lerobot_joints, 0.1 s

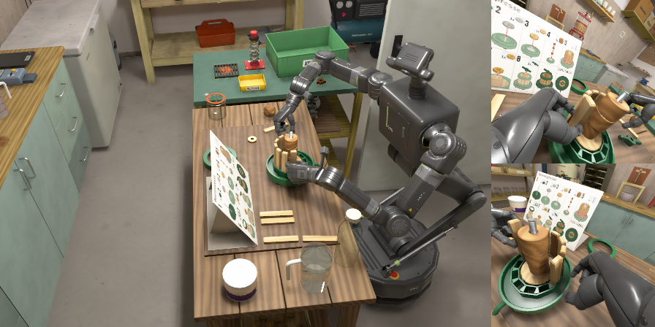R joints 89 73 -75 120 78 -54 56, 486 -223 127, -2 42 -91, 100 6 1, 16, tips 15 25 125, 16 70 126, 6 43 74, -10 40 66, -21 39 60. L joints 45 13 -24 102 62 -65 48, 529 -45 131, -21 -87 -44, -97 24 -1, 9, tips 16 -29 125, 15 -63 126, 7 -44 65, -10 -42 58, -22 -41 53. Torso joints 194. Base. Camera 1087 1158 1286, -22 -72 -66, -95 32 -4
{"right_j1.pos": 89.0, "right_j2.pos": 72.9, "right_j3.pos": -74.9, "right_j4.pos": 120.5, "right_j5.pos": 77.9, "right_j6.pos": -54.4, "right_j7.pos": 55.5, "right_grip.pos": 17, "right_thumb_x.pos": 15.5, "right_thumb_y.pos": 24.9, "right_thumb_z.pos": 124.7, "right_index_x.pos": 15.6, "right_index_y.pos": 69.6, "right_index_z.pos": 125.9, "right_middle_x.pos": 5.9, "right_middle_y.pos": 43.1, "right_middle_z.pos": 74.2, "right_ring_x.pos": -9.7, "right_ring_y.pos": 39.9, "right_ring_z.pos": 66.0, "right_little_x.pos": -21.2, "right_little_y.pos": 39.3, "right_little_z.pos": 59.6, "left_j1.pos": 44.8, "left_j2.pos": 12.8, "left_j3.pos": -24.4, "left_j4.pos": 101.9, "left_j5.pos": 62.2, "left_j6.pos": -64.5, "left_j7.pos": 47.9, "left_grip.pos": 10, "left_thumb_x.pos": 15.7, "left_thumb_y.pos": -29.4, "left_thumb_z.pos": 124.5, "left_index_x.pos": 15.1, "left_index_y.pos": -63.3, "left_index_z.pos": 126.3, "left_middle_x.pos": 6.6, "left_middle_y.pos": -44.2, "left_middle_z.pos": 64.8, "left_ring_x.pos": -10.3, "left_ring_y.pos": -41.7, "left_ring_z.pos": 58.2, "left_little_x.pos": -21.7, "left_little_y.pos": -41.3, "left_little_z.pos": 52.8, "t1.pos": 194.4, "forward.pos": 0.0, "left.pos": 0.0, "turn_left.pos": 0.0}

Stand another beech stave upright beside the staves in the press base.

{"right_j1.pos": 89.0, "right_j2.pos": 72.9, "right_j3.pos": -74.9, "right_j4.pos": 120.5, "right_j5.pos": 77.9, "right_j6.pos": -54.4, "right_j7.pos": 55.5, "right_grip.pos": 17, "right_thumb_x.pos": 15.6, "right_thumb_y.pos": 24.7, "right_thumb_z.pos": 124.7, "right_index_x.pos": 15.2, "right_index_y.pos": 69.7, "right_index_z.pos": 126.0, "right_middle_x.pos": 5.8, "right_middle_y.pos": 43.5, "right_middle_z.pos": 73.8, "right_ring_x.pos": -9.7, "right_ring_y.pos": 39.8, "right_ring_z.pos": 66.0, "right_little_x.pos": -21.6, "right_little_y.pos": 38.6, "right_little_z.pos": 59.4, "left_j1.pos": 44.8, "left_j2.pos": 12.9, "left_j3.pos": -24.4, "left_j4.pos": 101.9, "left_j5.pos": 62.2, "left_j6.pos": -64.6, "left_j7.pos": 47.9, "left_grip.pos": 0, "left_thumb_x.pos": 15.7, "left_thumb_y.pos": -38.4, "left_thumb_z.pos": 122.5, "left_index_x.pos": 16.4, "left_index_y.pos": -54.1, "left_index_z.pos": 124.0, "left_middle_x.pos": 6.5, "left_middle_y.pos": -44.2, "left_middle_z.pos": 64.7, "left_ring_x.pos": -10.6, "left_ring_y.pos": -41.9, "left_ring_z.pos": 58.2, "left_little_x.pos": -21.2, "left_little_y.pos": -41.3, "left_little_z.pos": 52.7, "t1.pos": 194.4, "forward.pos": -0.1, "left.pos": 0.0, "turn_left.pos": 0.0}
